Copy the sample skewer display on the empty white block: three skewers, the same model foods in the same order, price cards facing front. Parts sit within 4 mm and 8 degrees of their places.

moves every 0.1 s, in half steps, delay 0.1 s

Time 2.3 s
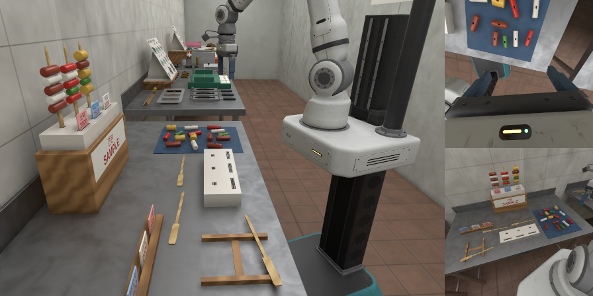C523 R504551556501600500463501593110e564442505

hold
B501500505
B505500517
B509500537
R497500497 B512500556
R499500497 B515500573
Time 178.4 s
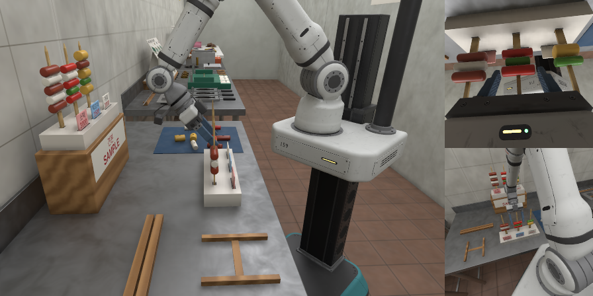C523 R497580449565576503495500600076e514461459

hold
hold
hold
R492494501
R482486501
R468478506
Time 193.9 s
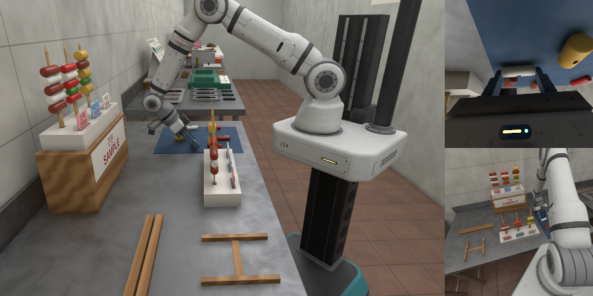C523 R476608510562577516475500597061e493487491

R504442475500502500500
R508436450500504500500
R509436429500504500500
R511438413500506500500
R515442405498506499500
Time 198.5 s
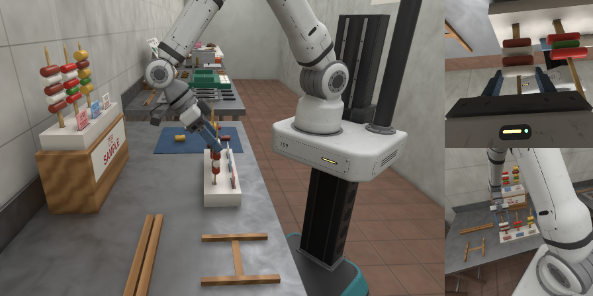C523 R500574425562578504494500600061e520459448

hold
hold
hold
hold
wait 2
R492492501
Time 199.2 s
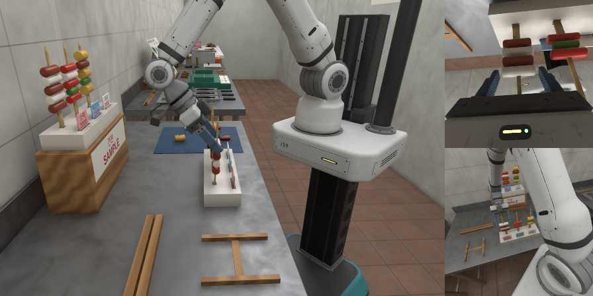C523 R500574425562578504494500600076e520459448

R482486501
R465478503500502500500
R454474510500504500500
R447480530500510500500
R445492551500516500500
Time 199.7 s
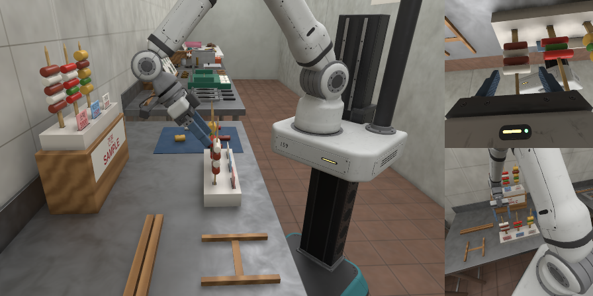C523 R491569427562578502496500600076e519460450

R450506572500522500500
R454516586500526500500
R465522594500528500500
R475524599500528500500
R483524601500528500500
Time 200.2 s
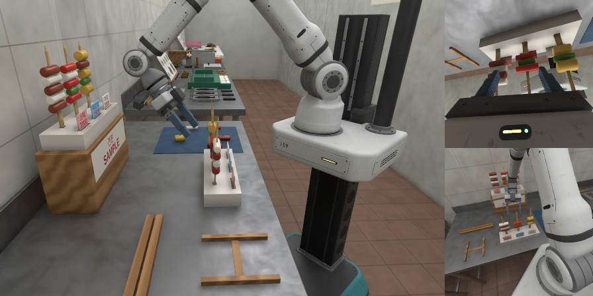C523 R479572448562578488519500598076e512463463

R488524601500530500500
R489524603500530500500
R491524601501528498500
R491524601501528498500
R489524603500530500500
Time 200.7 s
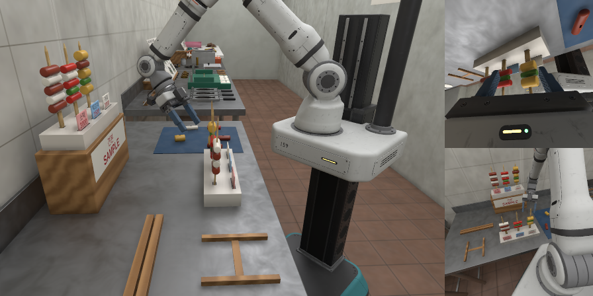C523 R476579475557577471545500589076e508466482

R491524604500530500500
R489524603502530501500
R489524603502530501500
R488524604500530500500
R488524604500528500500
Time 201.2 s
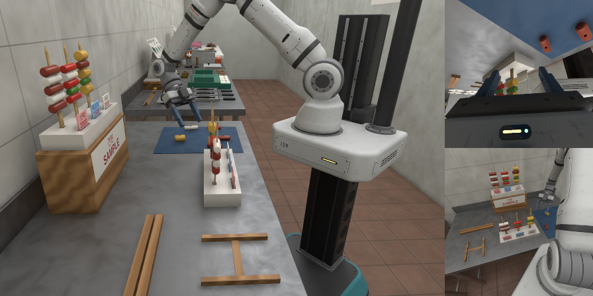C523 R473585503546577456569501572076e507472502

R488524601501528498500
R488524601501530498500
R488526604500530500500
R488524604500530500500
R489524603500530500500
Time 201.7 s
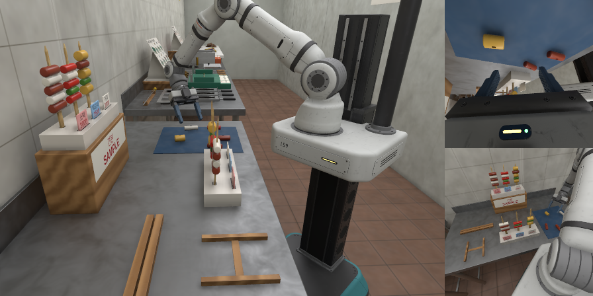C523 R470592531533576444586500551076e508484522

R489526600500530500500
R488528594500528500500
R490530575502522501500
R494532554502514501500
R495528529500508500500
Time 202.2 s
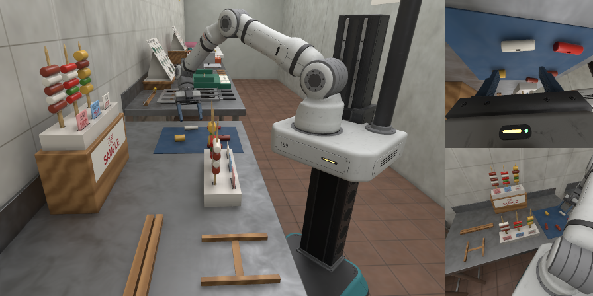C523 R467599555518576438596500529076e511499538

R497522513500504500500
hold
R501502498
hold
hold
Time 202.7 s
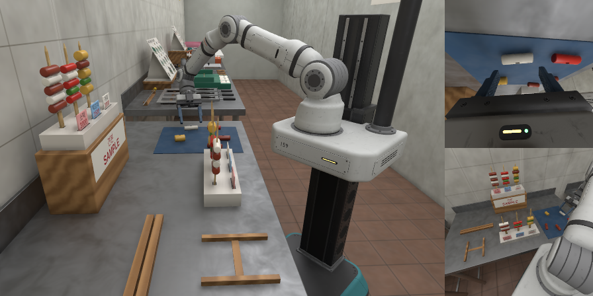C523 R467603558517576438597500526076e511504541

R500506500
R499514502
R497522500
R497528500
R499524502
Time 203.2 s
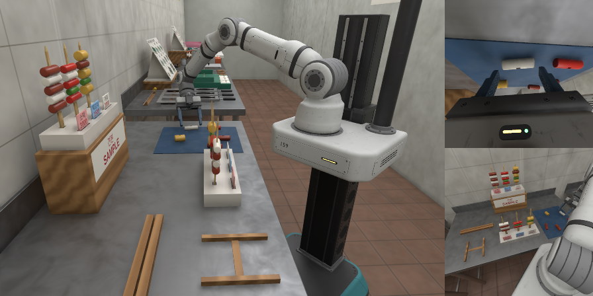C523 R466606558517576438597500526076e510506541

R500518500
hold
hold
hold
R500500500502500501480
hold
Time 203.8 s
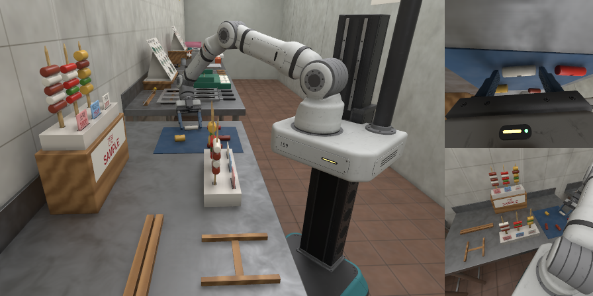C523 R466610558517576438597500526076e510509542

R500500500500500500500
hold
hold
hold
hold
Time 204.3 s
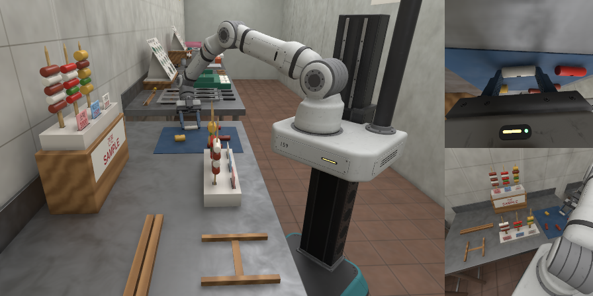C523 R466610558517577438597500526061e510509542

R500498500500500500492
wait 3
R500490500
R501478498
R503462490500498500500
R504450478500492500500
R509442459500484500500
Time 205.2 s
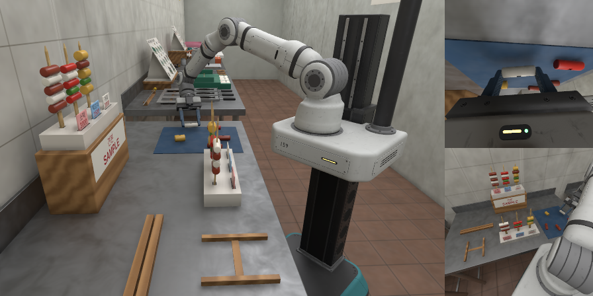C523 R467605557517577438596500526061e510505541

R513442437498478499500
R515446421498474499500
R517450412500470500500
R518452408500466500500
R519452406500466497500
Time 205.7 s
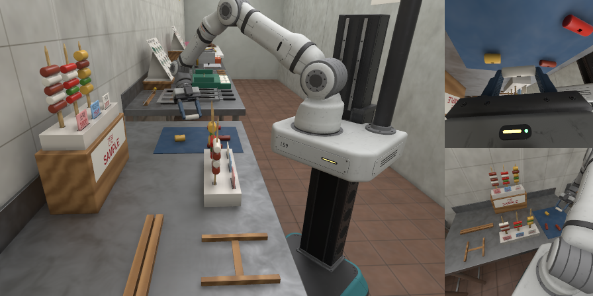C523 R470591540529577443589501546061e510487528

R519454406500468497500
R518454408498468499500
R518452408500468500500
R517452409500466500500
R517452409498466499500
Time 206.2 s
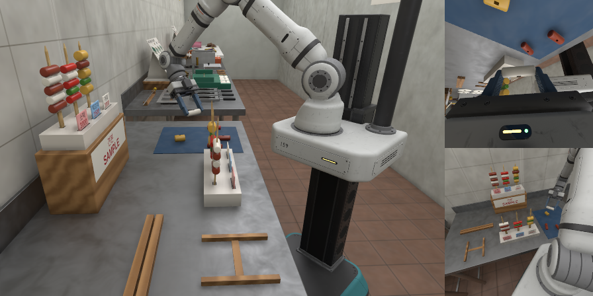C523 R475578515545577455571500571061e511472509

R517454409498468499500
R517454409498468499500
R518452408498468499500
R517452409500468500500
R515452411500468500500
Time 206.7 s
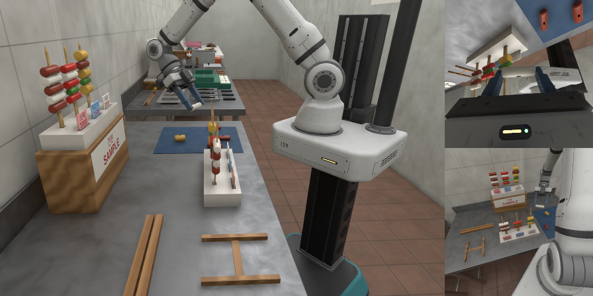C523 R480565491557576471546500589061e515461490

R517454409498468499500
R517456409498468499500
R515460408500468500500
R515466408500468500500
R516476414498470499500
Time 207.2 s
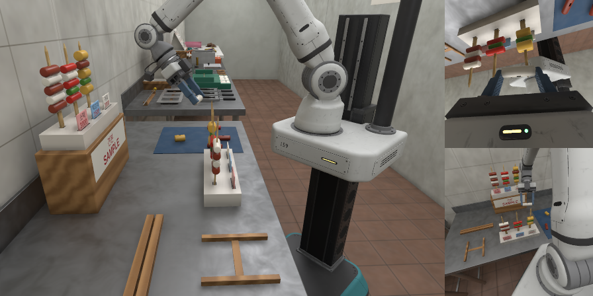C523 R484554466563577490516500599061e522454473

R513484424498474499500
R509490446498480499500
R506494466500488500500
R501496486
hold
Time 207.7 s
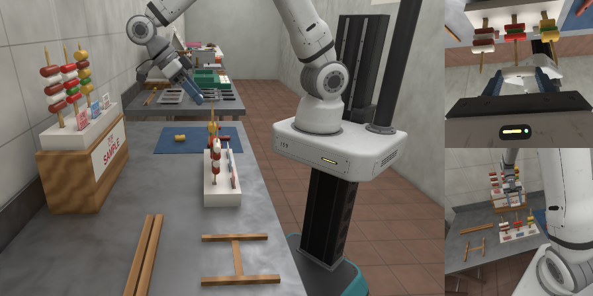C523 R487549449565576503495500600061e525453463

R500500500
hold
hold
R507500500
R517500501
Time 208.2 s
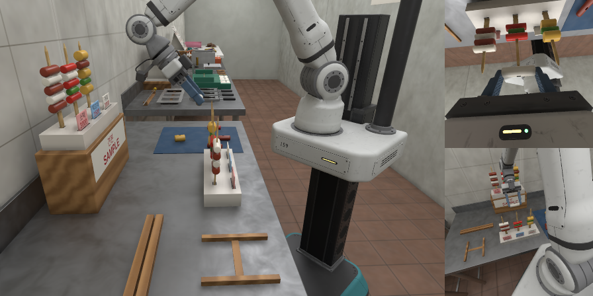C523 R487549448564576504495500600061e525453462

R530500500500498497500
R540500500
R537502501
R529506502
R514510501
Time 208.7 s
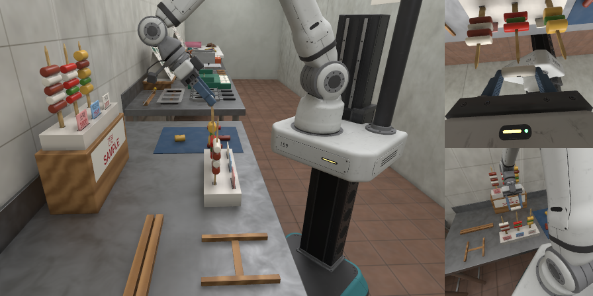C523 R495550448565576504494500600061e529450463

R504516501
R500522500
R500528500
R503540500
R504552501500500503500
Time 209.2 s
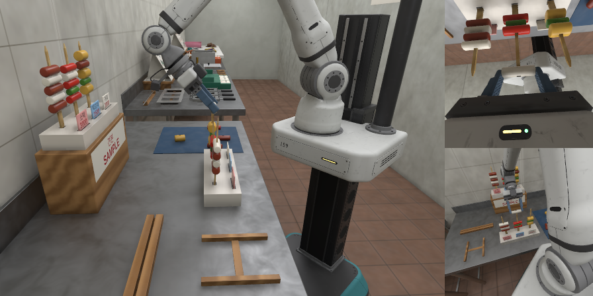C523 R497556448565575504494500600061e528451462

R506562502499500504500
R507566500499500504500
R506562499
R503548500500500503500
R502530501
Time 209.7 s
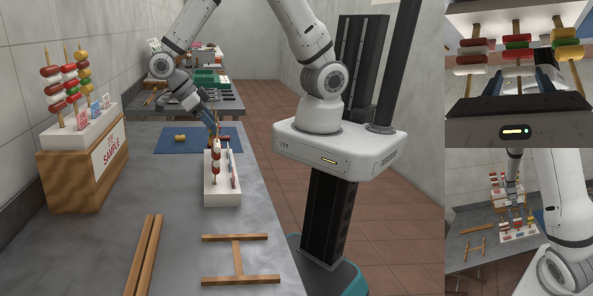C523 R498572448564577504494500600061e521456460

R502516501
hold
hold
hold
R500500500500500500515
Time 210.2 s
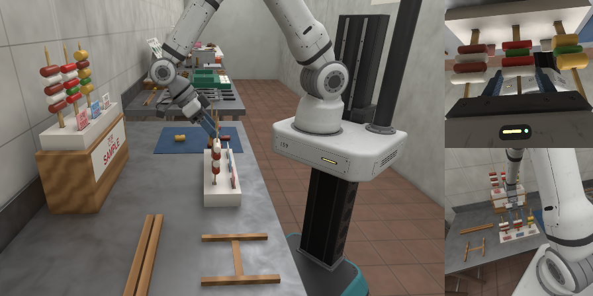C523 R498575449563577504494500600061e518457460

hold
hold
hold
hold
hold
R493492500
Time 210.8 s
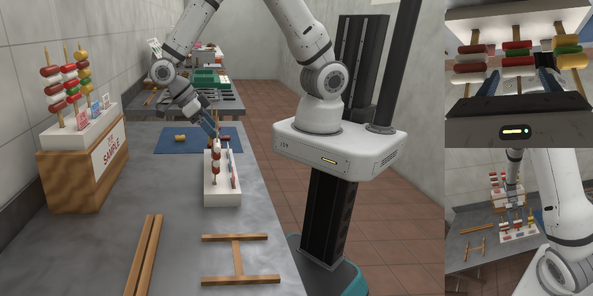C523 R498575448563577504494500600076e518458460

R482484501
R465474503500502500500
R452466506500506500500
R441462518500514500500
R437464533500520500500
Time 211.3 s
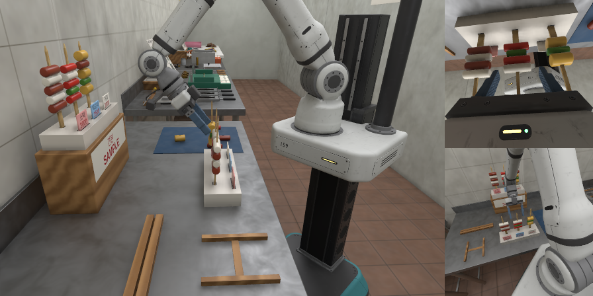C523 R490569449563577502497500600076e518458461

R443474547500528500500
R457486556498534499500
R481502561498536499500
R501516564500538500500
R517526563500538500500
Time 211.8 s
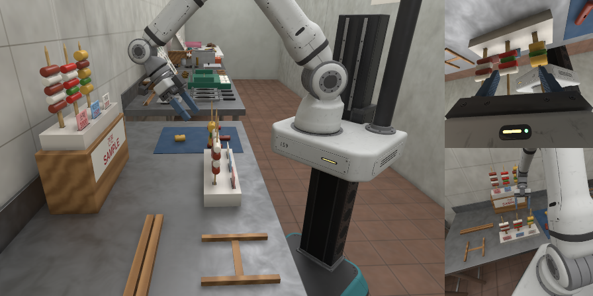C523 R479566463561577483526500597076e514460472

R524530564500536500500
R527532566500536500500
R527534566500536500500
R527534566500536500500
R526534565500538500500
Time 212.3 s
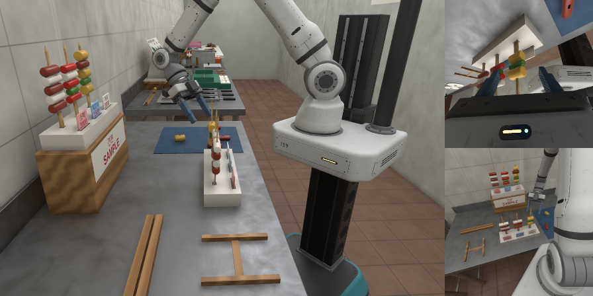C523 R486574481552577463557501582076e516460487

R526534565500538500500
R526534565500536500500
R526534568501536498500
R524534567501536498500
R526534568500536500500
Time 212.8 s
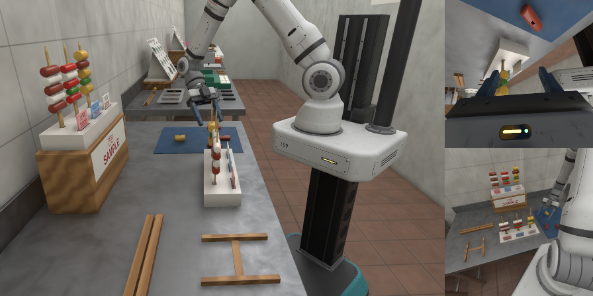C523 R492583499537576447582500557076e518462503

R524534567502536501500
R523534568502536501500
R523534568500536500497
R523536568500536500500
R523536563500534500500
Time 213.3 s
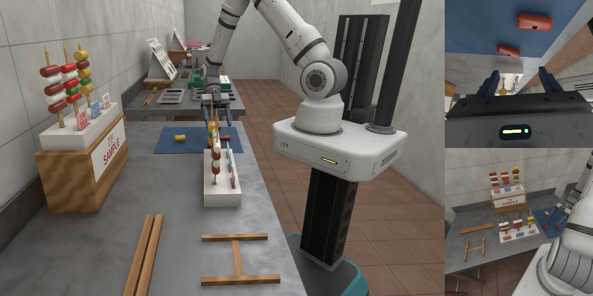C523 R499593517516576437597501526073e524467521

R518538549501526498500
R512538537501518498500
R505530519502510501500
R502520507
R502510501500502500500
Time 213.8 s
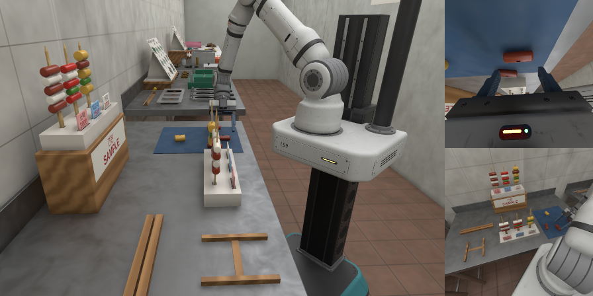C523 R502602527504576435600501507073e527473533

R500504500
hold
hold
R500506500
R500514500503498500500
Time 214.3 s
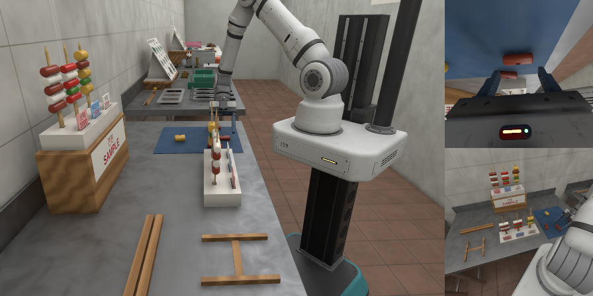C523 R502603527504576435600500507073e527474534

R500522500
R500528500501498498500
R500526500
R500518500
hold
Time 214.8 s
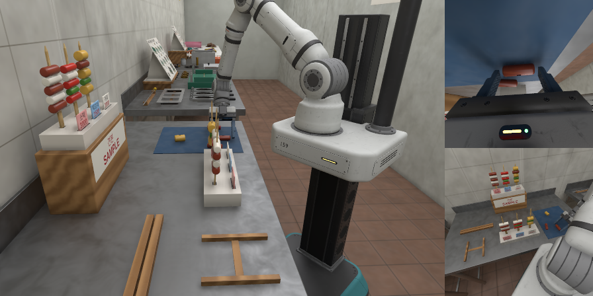C523 R503609527506577436600499508073e524478535

hold
R500500500
hold
R500500500500500500481
hold
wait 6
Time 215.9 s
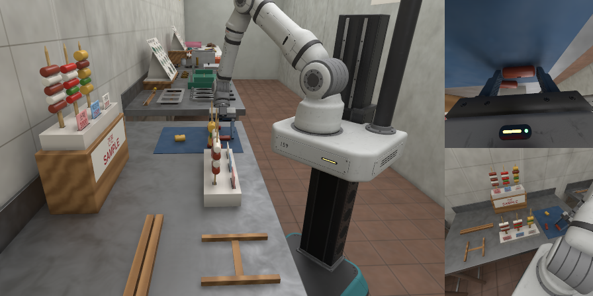C523 R503609527506577436600499508062e524479536

hold
hold
R500500500500500500492
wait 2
R500490500500500500504
R498476499
R498460493500496500500
R495448486500490500500
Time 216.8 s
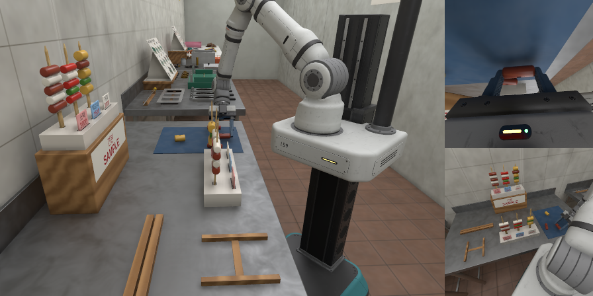C523 R502606527506577436600500508059e525477535

R490444477500482500500
R486446466500474500500
R481452455498468499500
R479456451498466499500
R478458453500464500500
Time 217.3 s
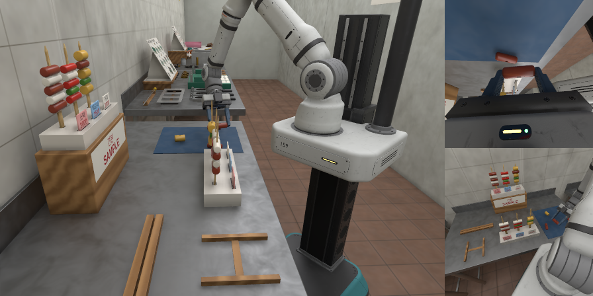C523 R499592518520577439595499530059e524468523

R478456453500462500500
R478456450498462499500
R478458450498464499500
R477458452500464500500
R477458452500464500500
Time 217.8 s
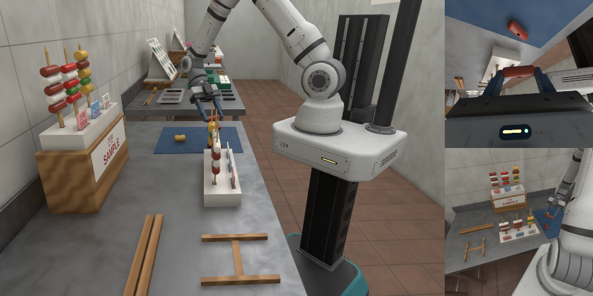C523 R493581505539577450580499561059e520463508

R475458453500462500500
R477458455498462499500
R480458454498464499500
R482458454500464500500
R487456455500464500500
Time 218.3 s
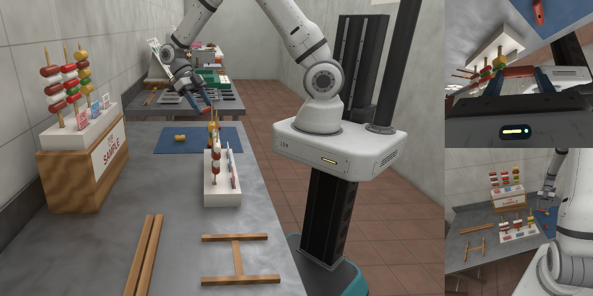C523 R487569493555577466554499584059e518459494

R492458454498464499500
R496458456500462500500
R498458456500462500500
R501458456500464500500
R503458457501464498500
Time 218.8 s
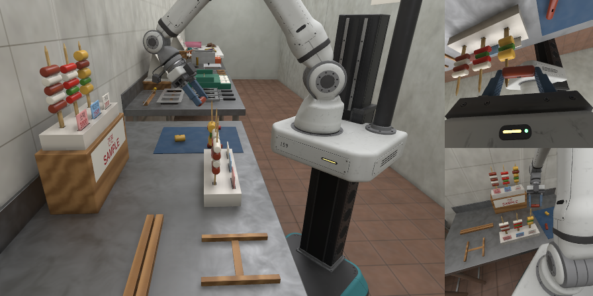C523 R485558481563577487521499598059e520455481

R502460461501466498500
R501466466498472499500
R501476476498480499500
R499486484500488500500
R500492493500494500500
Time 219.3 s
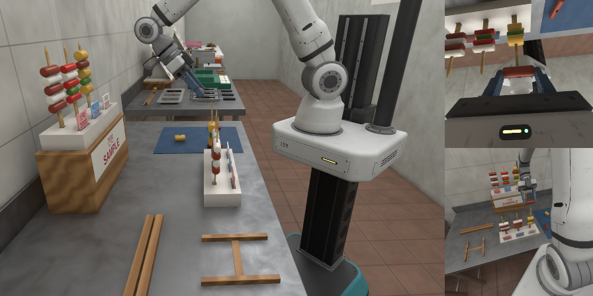C523 R485549472564576504496499600059e525452473

hold
hold
R499500502
R500500500
R507500500
R517502501
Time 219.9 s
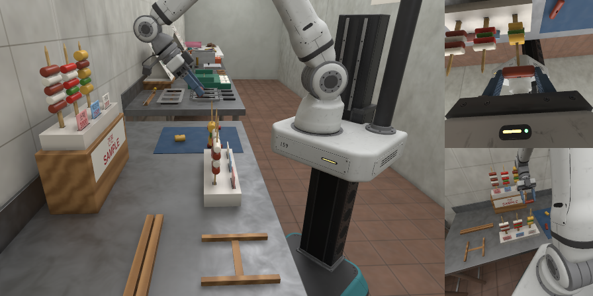C523 R485549472564576505494499600059e525452472

R530502500
R539502502498500499500
R533504503
R523508503
R512514501501500498500
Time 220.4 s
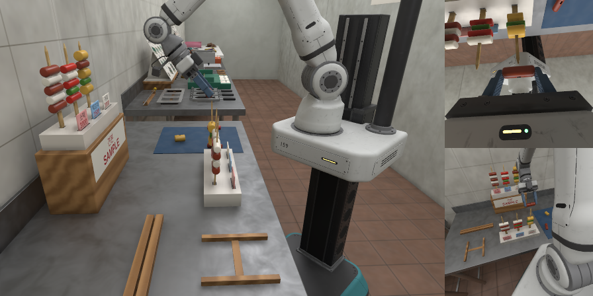C523 R493550472564576504494499600059e530449472

R504516501
R501522498
R501528498
R503538500499500502500
R506544502499500504500
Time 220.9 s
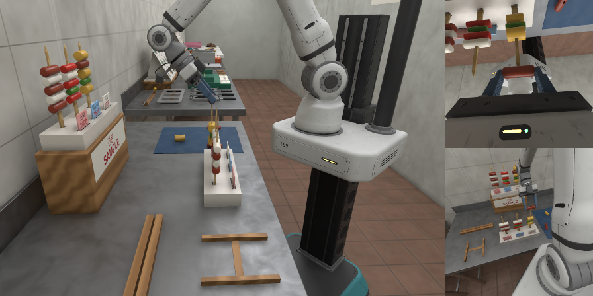C523 R495555472565576505494499600059e527450472

R509548502
R509550502499500504500
R504544501
R504536501500500503500
R503524500
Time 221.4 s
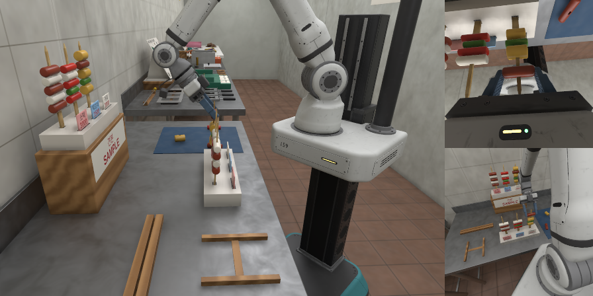C523 R496568472563578504494500600059e523453472

R500514500
R500506500
hold
hold
R502500501500500500515
hold
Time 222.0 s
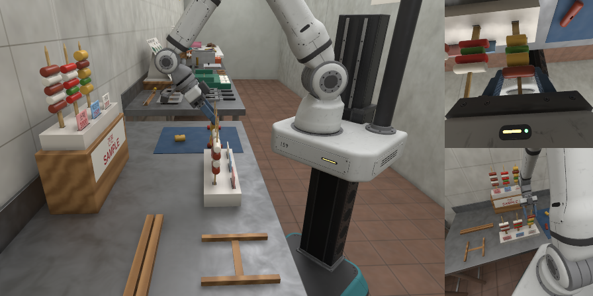C523 R497571472562578504494499600059e521455472

R500500500
hold
hold
hold
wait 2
R493492500
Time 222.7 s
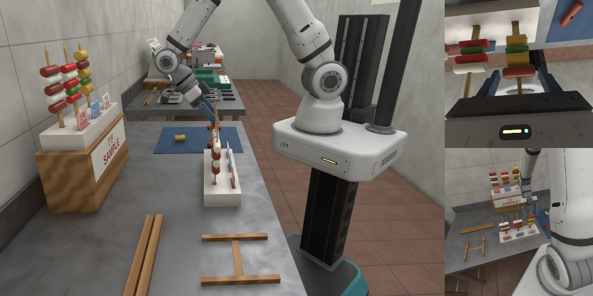C523 R497571472562578504494499600074e521455472

R480484500
R464476500500498500500
R454474505500494500500
R449478514500486500500
R449488524500478500500
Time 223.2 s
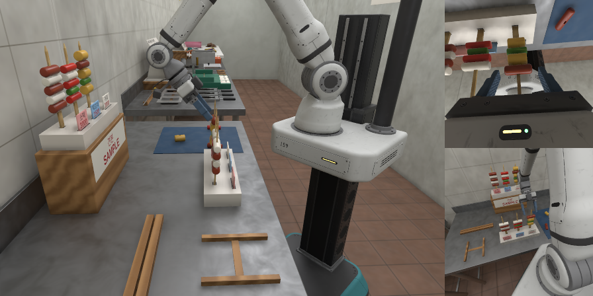C523 R490567473562578505492499600074e520455472

R452502533500470500500
R457512540500464500500
R462516546500460500500
R467518553503460500500
R481522564503462500500
